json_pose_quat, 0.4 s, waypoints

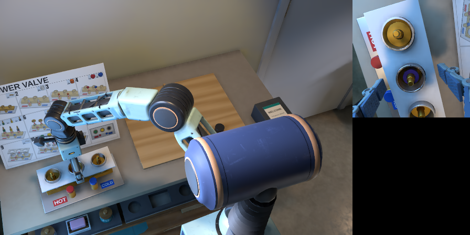R 434 413 84, 0 0 -100, 100 3 0, 101. Base. Camera -262 390 1193, 55 -27 -79, -39 -92 5
{"arm": {"position": [0.434, 0.413, 0.084], "rotation": [0.001, -0.696, -0.718, -0.002], "gripper": 0.101}, "base": [0.000, 0.000, 0.000]}

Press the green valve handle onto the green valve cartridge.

{"arm": {"position": [0.436, 0.390, 0.131], "rotation": [0.000, -0.696, -0.718, -0.003]}}
